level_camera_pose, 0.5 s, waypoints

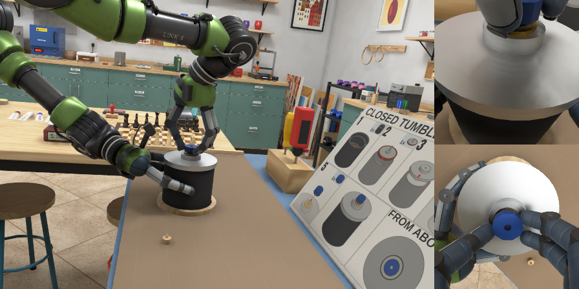R -36 209 754, 0 100 0, 94 0 -35, 24, tips 0 -20 144, 12 22 146, -12 21 145. L -41 287 757, 92 34 18, 19 1 -98, 102, tips 0 60 145, 12 -60 147, -12 -59 147. Camera 354, 3 26 97, 99 -11 0
R491552439500600500594500465024t500500500i500500500m500500500 L490572439592534518519501402102t500500500i500500500m500500500

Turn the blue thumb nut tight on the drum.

R491552440500600500555500417004t500510497i500491498m500489498 L489573440592534518519501402087t500460498i500532500m500532500
